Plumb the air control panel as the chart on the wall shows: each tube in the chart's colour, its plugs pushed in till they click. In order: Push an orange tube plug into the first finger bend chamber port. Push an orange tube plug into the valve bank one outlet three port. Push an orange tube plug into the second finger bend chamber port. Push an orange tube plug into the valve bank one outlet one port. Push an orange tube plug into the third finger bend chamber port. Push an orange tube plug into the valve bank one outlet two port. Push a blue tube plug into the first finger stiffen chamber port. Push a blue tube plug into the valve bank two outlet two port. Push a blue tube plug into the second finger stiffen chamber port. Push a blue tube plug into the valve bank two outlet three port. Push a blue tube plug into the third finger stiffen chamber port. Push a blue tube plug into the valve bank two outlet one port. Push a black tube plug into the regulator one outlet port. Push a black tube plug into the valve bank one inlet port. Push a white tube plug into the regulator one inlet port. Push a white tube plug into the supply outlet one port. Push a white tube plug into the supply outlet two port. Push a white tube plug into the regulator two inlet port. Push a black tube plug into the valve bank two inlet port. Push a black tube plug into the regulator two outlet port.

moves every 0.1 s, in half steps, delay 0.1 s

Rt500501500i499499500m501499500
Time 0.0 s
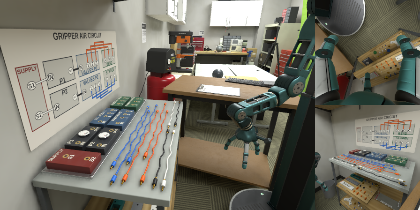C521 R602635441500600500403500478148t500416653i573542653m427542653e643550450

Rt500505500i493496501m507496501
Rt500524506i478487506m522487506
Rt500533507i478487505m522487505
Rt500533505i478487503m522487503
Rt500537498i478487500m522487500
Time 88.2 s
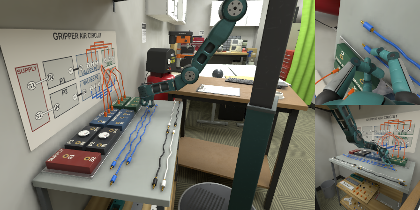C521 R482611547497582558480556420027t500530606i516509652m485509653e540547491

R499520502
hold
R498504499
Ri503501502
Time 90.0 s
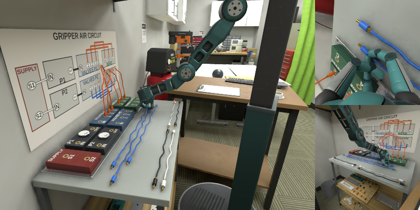C521 R481615548498582558479556420015t500529604i510506650m493504649e535544492

R495452504493502510500
R502446504483502520500
R509452501475504529500
R510460502471504538500
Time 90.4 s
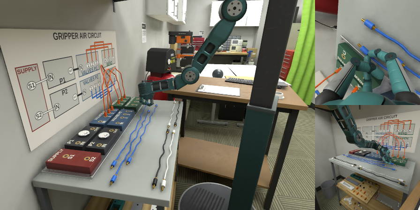C521 R481606548490586551473547416015t500529604i510506650m493504649e547550492

R508466503469504541500
R504470501469506541500
R500470500467510540500
R497472500466512538500
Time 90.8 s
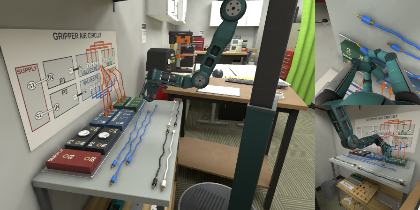C521 R482600548469589534462520410015t500529604i510505650m493504649e556554493

R496476502466514538500
R494478501466516538500
R493478500466518535500
R490478500466520535500
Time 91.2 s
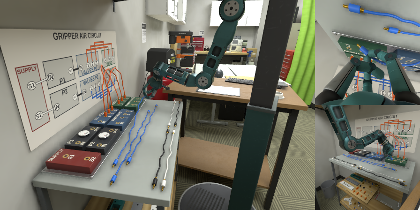C521 R480594547444582515451482415015t500529604i509505650m493504649e562555495

R488480499464522534500
R488482496465522532500
R485486494465524529500
R482490495465526529500
